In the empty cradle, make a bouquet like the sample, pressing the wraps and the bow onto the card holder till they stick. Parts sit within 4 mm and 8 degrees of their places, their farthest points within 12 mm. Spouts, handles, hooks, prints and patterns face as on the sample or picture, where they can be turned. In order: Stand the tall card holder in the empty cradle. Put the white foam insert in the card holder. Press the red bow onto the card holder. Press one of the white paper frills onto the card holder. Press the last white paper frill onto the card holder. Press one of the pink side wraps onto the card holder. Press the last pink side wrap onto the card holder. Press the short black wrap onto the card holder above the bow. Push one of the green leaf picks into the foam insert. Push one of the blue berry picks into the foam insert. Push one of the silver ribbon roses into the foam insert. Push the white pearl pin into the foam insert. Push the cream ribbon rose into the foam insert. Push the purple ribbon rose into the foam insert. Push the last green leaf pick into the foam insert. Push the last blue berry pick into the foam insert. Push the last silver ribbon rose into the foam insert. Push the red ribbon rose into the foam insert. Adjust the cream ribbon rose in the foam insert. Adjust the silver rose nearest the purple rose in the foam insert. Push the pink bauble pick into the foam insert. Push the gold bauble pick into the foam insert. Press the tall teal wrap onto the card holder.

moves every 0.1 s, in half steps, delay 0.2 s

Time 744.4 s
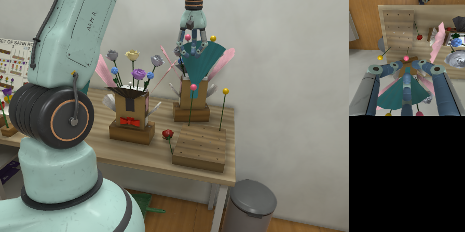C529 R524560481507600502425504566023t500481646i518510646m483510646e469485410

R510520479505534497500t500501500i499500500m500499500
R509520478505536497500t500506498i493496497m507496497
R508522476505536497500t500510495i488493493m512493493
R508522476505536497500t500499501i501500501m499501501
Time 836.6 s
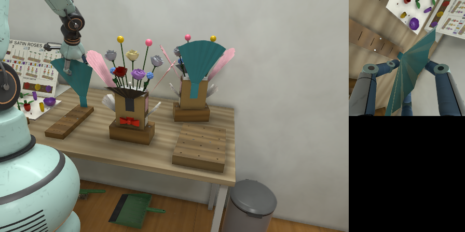C529 R400595518478590537519466592037t500473646i523514646m477514646e394479434

Ri496498500m504497500
Rt500504500i496497500m504497500
Rt500504500i496497500m504498500
Ri496497500m504498500
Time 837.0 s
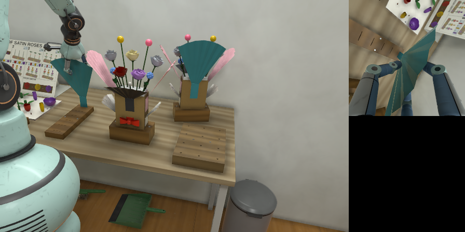C529 R400595518478590537519466592026t500479646i518511646m482511646e394479434

Rt500504500i496498500m504498500
Rt500504501i496498500m504498500
Ri496498500m504497500
Rt500504500i496497500m504497500
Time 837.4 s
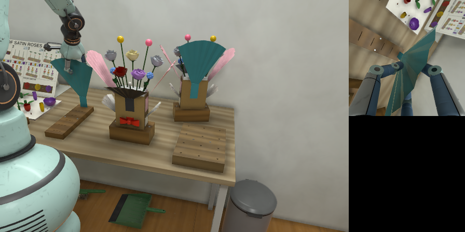C529 R400594518478590537519466592015t500484646i513508647m487508647e394479434

Rt500505500i496497500m504497500
Rt500505500i496497500m505497500
Rt500500499i495497500m505497500
Rt500502499i498499499m502499499
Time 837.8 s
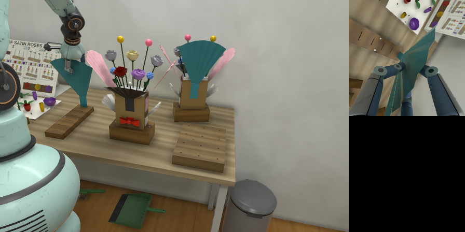C529 R400594518478590537519466592005t500488647i509505647m491505647e394479434

Rt500506497i495497496m505496496
Rt500510495i491495493m509494493
Rt500510495i489493493m511493492
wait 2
R500490500
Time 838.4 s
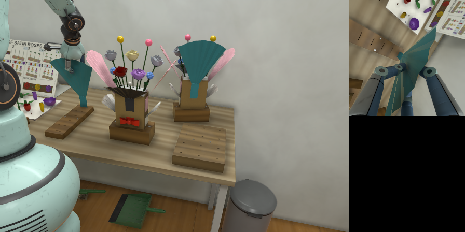C529 R400595518478590537519466592000t500490646i506504646m494504646e394479434

R500480500
R500470500
R502464502500502500500
R511460506498510502500
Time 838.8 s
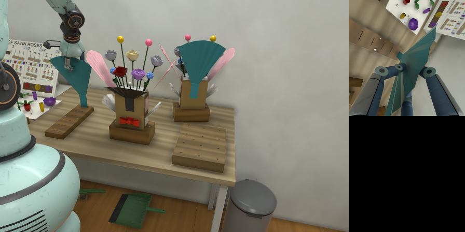C529 R400592518477590537518466592000t500490646i506504646m494504646e394478433

R523460512495518507500
R534464516494524509500
R544464517494532509500
R546466517492536510500
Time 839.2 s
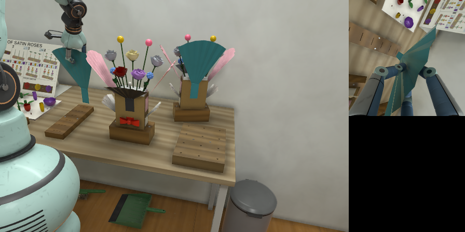C529 R402584520478590537526468591000t500490646i506504646m494504646e393477429

R546470515492536510500
R548472513491536508500
R547474511491536508500
R545476509491536508500
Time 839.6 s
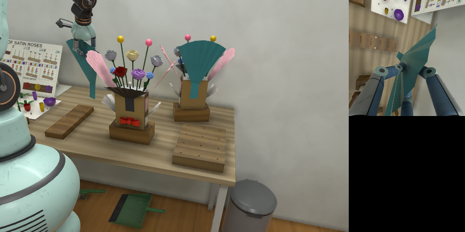C529 R413576523482591537554478581000t500490646i506504646m494504646e396477429

R544478507491536508500
R544478505491536508500
R544476503491536508500
R541478502491536506500
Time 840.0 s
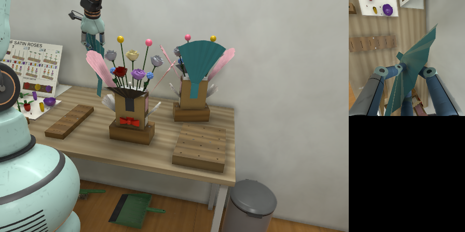C529 R424571525486592535575487565000t500490646i506504646m494504646e398478431

R541480502491538506500
R539480500491538506500
R538480498491536506500
R536480497491536506500
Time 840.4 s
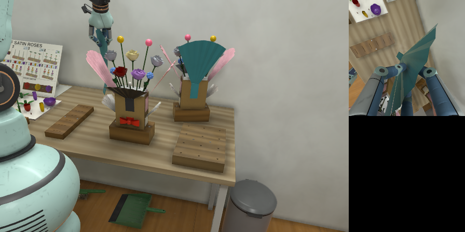C529 R433566525491594532591495542000t500490646i506504646m494504646e400478432

R534482497491538504500
R534484497490538502500
R534484495490536502500
R532484496491536504500
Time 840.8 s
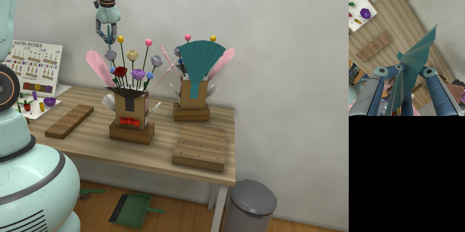C529 R440562525495596528598500519000t500490646i506504646m494504646e403479434

R529486494490538502500
R529488494492538502500
R529488494492536500500
R527490492490536500500
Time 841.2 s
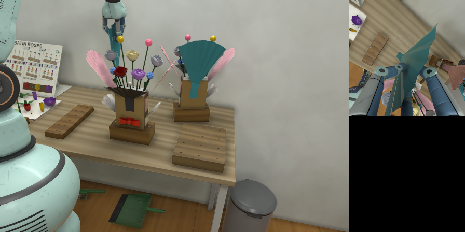C529 R447559523500598522600502490000t500490646i506504646m494504646e405481436

R527492492490538500500
R527494492491538498500
R525494493491536498500
R523496493491536498500
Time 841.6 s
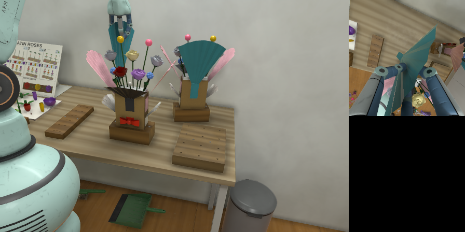C529 R454556521505599513591500459000t500490646i506504646m494504646e407483438

R523498493491538496500
R523500493491536496500
R521500492491536496500
R521502492491536494500
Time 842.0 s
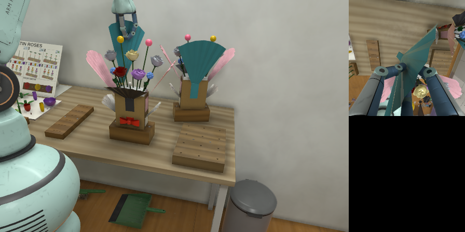C529 R460556519510599504576495436000t500490646i506504646m494504646e410485441

R521504492491538494500
R521506492491536494500
R521506492490536492500
R519506492492536491500
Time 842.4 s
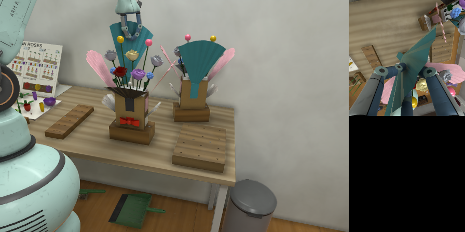C529 R464556518514599495558488419000t500490646i506504646m494504646e412488445

R516508490492536489500
R516510489492536489500
R516512490492534489500
R516512489489536488500
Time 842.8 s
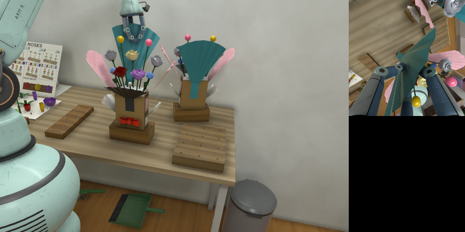C529 R468557515517597484533479408000t500490646i506504646m494504646e415492449

R514514487491536486500
R511514485491534486500
R510514482491530487500
R509516482494524489500
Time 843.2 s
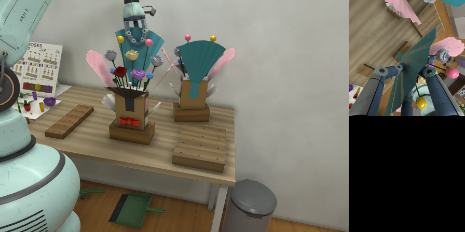C529 R472560512521594471501471404000t500490646i506504646m494504646e417496453

R504516481496518491500
R500512482497512495500
R497508484498506498500
R498506490
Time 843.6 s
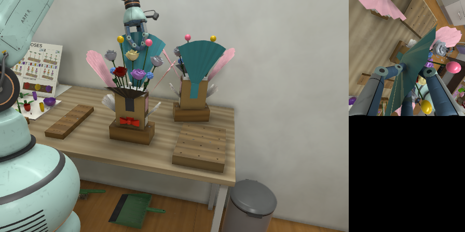C529 R474563508523591464484467407000t500490646i506504646m494504646e417497455

R499502494500502498500
R500500498
R500500500500500500500
hold
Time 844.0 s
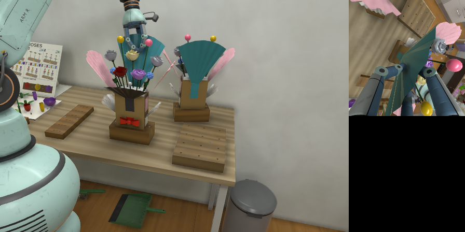C529 R473564505523590462480467408000t500490646i506504646m494504646e417496454

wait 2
R497506495500498500500
R496512489498496498500
R495510487
R496504489496500501500
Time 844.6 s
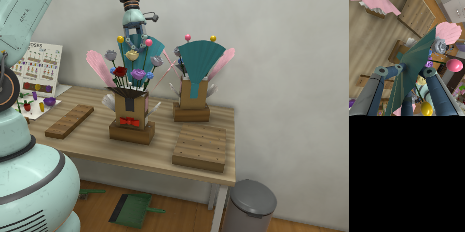C529 R473565505523590462480466408000t500490646i506504646m494504646e417496453

R498500492488500502500
R499500496480500504500
R500502498476500505500
R500500498478500504500
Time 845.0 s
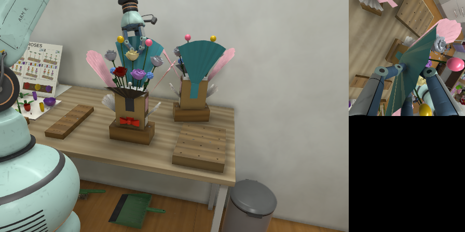C529 R472566502523588459482462409000t500490646i506504646m494504646e416496454

R499500496482500504500
R499500496486500503500
R499500496490500502500
R499500496492500502500
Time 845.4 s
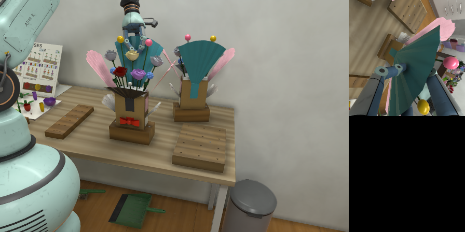C529 R472566502520581446483448416000t500490646i506505646m494504646e419503459

Ri491493494m510494494
hold
R499500496496500501500m510495494
hold
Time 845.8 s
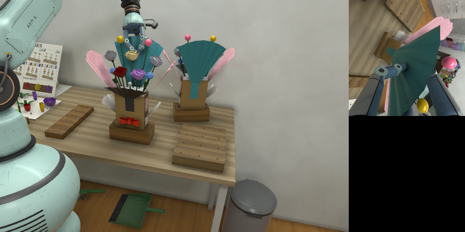C529 R472566501519579442484445418000t500489647i505504646m494503646e420505461

hold
R500502500
R500502500500498500500
R500500500504498499500
R500500500508500498500
R500500500514500497500i492493494
R500500500520500496500
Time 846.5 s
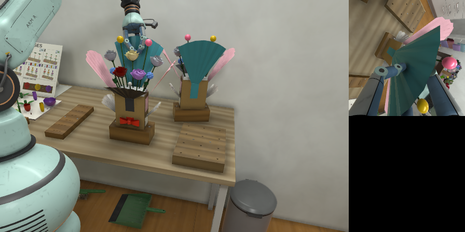C529 R472566501520580443484446418000t500489646i505504646m494503646e419503460

R500498498525500495500i491494494m510494494
R500498498527500494500
R500498498522500496500
R498498500518500496500
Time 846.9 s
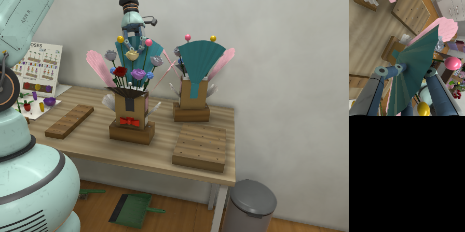C529 R472566502522587456482459411000t500490646i506504646m494504646e416496454

R500500500512500498500
R500500498508500498500
R500498500
R500498500502500500500
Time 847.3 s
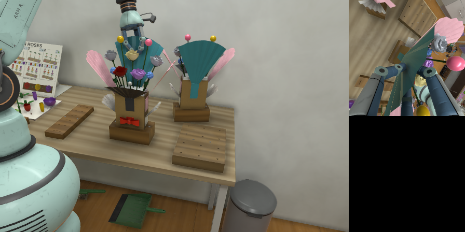C529 R472566501525591468481472406000t500490646i506504646m494504646e414491448

R500500502502500500500
hold
hold
R500500500496500501500t500507497i493496496m508495496
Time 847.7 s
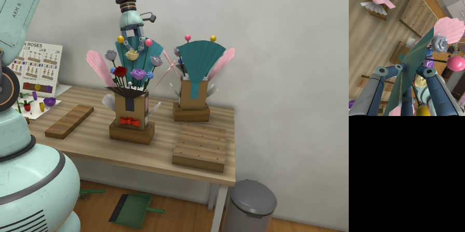C529 R472566502525592470481474405000t500490646i506504646m494504646e413490447

R500500500492500502500t500502499i498498499m503498499
R500500502492500502500t500499500i501501500m499501500
R500500502492500502500t500497500i503502500m497502500
R500500500494500501500t500495499i504502499m495503499
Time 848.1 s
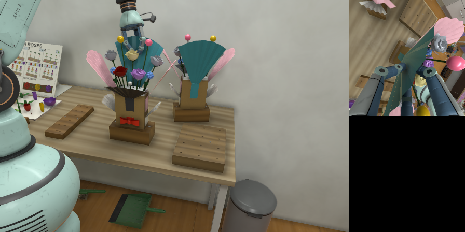C529 R472566502525592468481473406000t500490647i506504646m494504646e414491448

Rt500492500i507504500m490505500
R500500498t500495500i507503501m489505501
R499498496t500498500m490505501
Rm497501501
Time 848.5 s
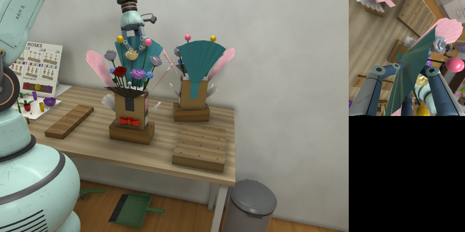C529 R472566502524590464481468407010t500484646i510507646m491506645e415492450

R500500498m501500500
Rm502499500
hold
hold
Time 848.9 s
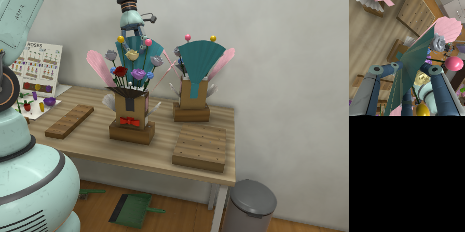C529 R472566501524590464481468407021t500482646i515509647m483510647e414492450

R497488505
R492472510
R486452519
R481434528
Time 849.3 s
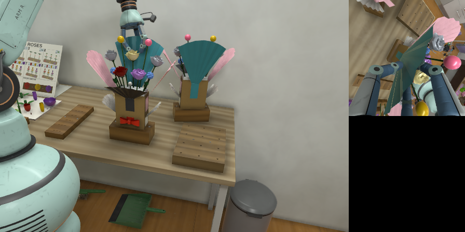C529 R471564502524590464481468407020t500482646i515509647m484509646e414492450

R481430528
R486436523
R497450507500502500500
R511460485502506500500
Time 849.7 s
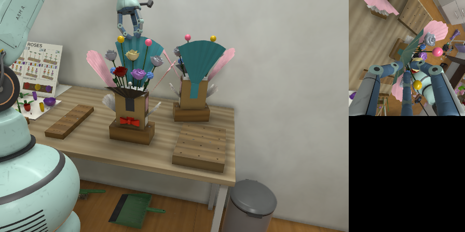C529 R468552507524590464481468407020t500482646i515509647m484509646e413493451

R532464455506514501500
R547468429509520502500
R552476414509522502500
R552482406509524502500
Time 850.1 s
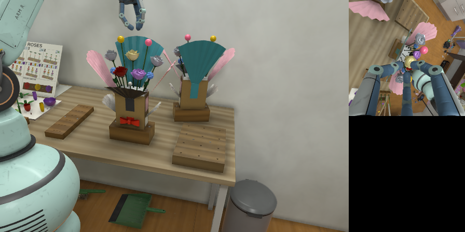C529 R472541501521591466475471408020t500482646i515509647m484509646e415492449

R550488404511524502500
R549494402513526501500
R547502402513528501500
R547506402513530501500
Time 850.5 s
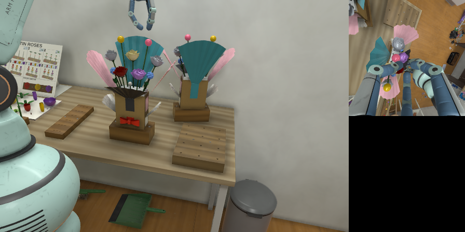C529 R481538484515594469461477411020t500482646i515509647m484509646e417484436

R550508404513532501500
R552512404514534499500
R554514405514534499500
R554514407515534501500
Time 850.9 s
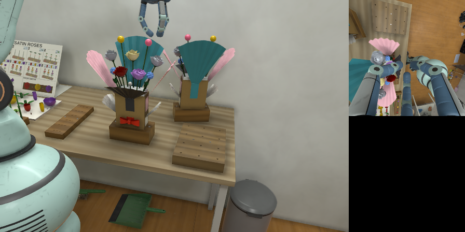C529 R493540460506597478439486422020t500482646i515509647m484509646e418479425

R554514407515532501500
R552512406512532500500
R550512404512532500500
R545510411512530500500
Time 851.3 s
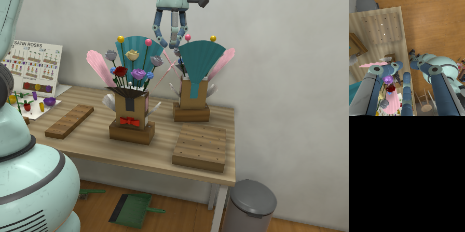C529 R505543439501599488421494439020t500482646i515509647m484509646e422477417

R537508423510524500500
R527504443506516499500
R517502462504512499500
R509502476502508500500
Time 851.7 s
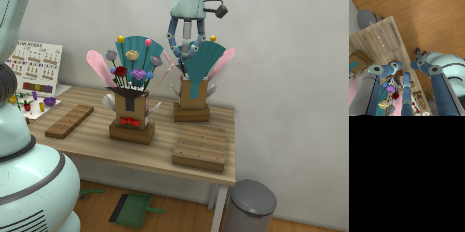C529 R513545423499600497411498454020t500482646i515509647m484509646e428478410

R505502485502504500500
R503500493
R502500498
hold
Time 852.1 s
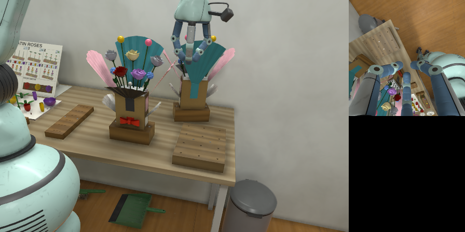C529 R516545417499600499408499460020t500482646i515509647m484509646e430478408

hold
hold
hold
hold
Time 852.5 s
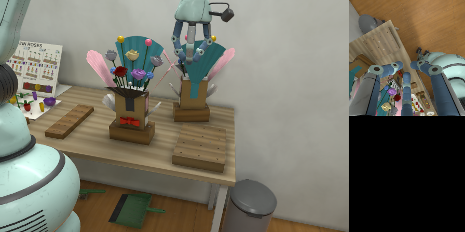C529 R516545416499600499408499460020t500482646i515509647m484509646e430478407

hold
hold
hold
hold
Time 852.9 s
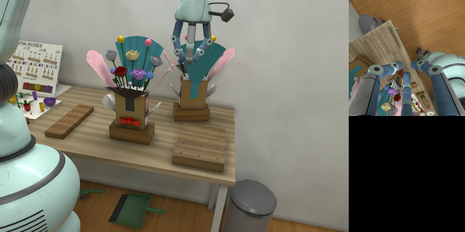C529 R516545416499600499408499460020t500482646i515509647m484509646e430478407

done
